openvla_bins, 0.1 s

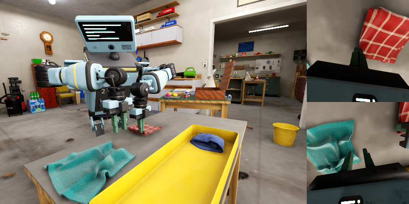R -137 107 597, 2 98 18, 65 -15 75, 31. L -62 144 746, 2 98 18, 61 -15 78, 2. Base. Camera 302, -2 -98 -18

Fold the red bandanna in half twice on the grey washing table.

128 128 128 128 128 128 71 131 128 129 128 123 127 4 128 128 128
